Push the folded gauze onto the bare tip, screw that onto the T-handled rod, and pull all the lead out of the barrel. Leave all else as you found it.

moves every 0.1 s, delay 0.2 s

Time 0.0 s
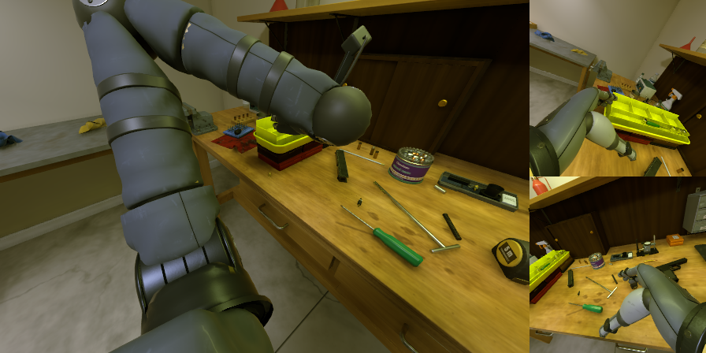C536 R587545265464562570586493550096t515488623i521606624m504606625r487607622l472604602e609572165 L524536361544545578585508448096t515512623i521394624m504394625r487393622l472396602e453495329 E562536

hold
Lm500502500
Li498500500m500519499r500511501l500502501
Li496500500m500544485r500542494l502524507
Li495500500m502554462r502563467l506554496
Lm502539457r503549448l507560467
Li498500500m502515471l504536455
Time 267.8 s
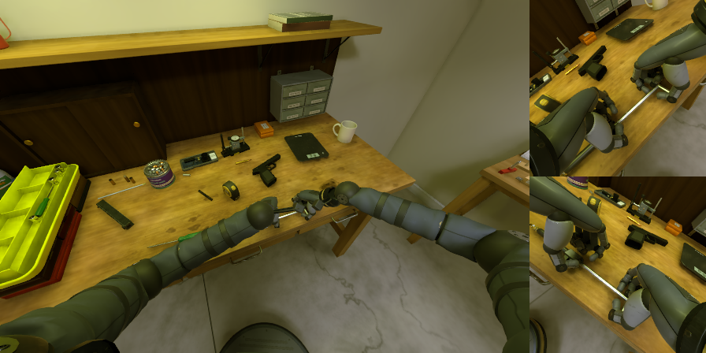C546 R534654348479597485445501583006t518532606i518562608m507544574r491540566l479539559e612586281 L512651342524597501503500400010t518471606i518436607m507456574r490460566l478461560e429620281 E503546

Rm500500497r500500497 Lt499497500i501504500
R502503499500501500500t500511496i502488495m500500497r499500497l501501497 Lt499496500i501505500
R504503500t500510496m500500497 Lt499496500i501505500
R507503501499501500500i502487494m500500497r500500497l500500498 L499501501t499496500i500505500
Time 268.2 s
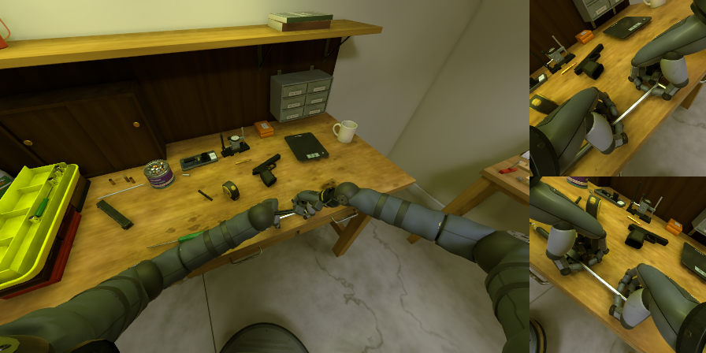C546 R534654348479597486445500584000t519538603i520558605m507544571r491540562l479539556e612586280 L512653342524597501503500400005t519469606i518441608m507456574r490460566l478461560e429621281 E503546

R511504502499502500500i503487493m500500497l500500498 Lt499496500i500505500
R514504504499503499500t500510494m500500497r500501497l500500498 L500502501t499498499i500502499
R519504506500504499500 L499504501t499492495i502508495m500500498r500500498l501499498
R523504509500505499500m500500497l500501499 L498505501t499487491i503514490m500500497r500500497l501500497
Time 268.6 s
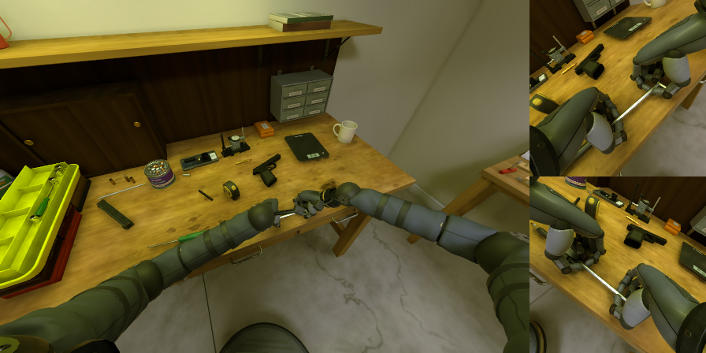C546 R535654348478596486446500584000t520539604i519557606m507544567r490540559l479540553e613586280 L512653342525597501503500400001t520466607i519444609m507456574r490460566l478461560e430621281 E503546

R526504511499506499500t498510494r500501498l500501499 L497505500499500501500t499485491i503515490m500500497r500500497l501500497
R530504514499507499500 L495505500t497486492i503517489m500500497r500500497l501500497
R534504517500507499500 L493504500t496487492m500500497r500500497
R537504518500507499500t494511493m500501499r499502499l500501499 Lm500500497r500500497l500500498
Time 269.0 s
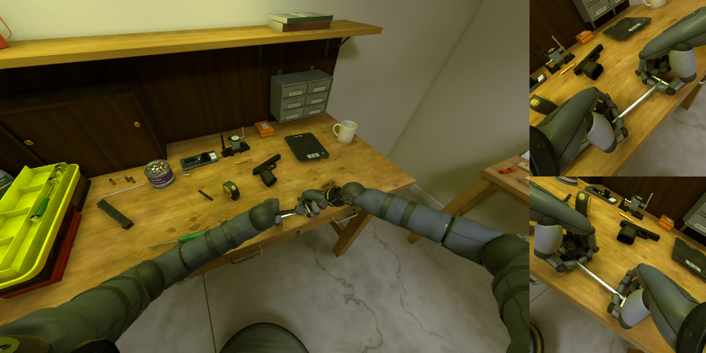C546 R540654351477597487452500587000t525538605i519556606m507544563r490541557l478541552e614585278 L513653342525597501503500400000t524462605i519445607m507456571r490460563l479461557e431621281 E503546

R540504519500508499500e507494496 Lt493488492m500500497r500499497l500500498
R543504521500510499500e507493496
R545504522500511499500 Lm500500497r500499498l500499498
R545504522500511500500
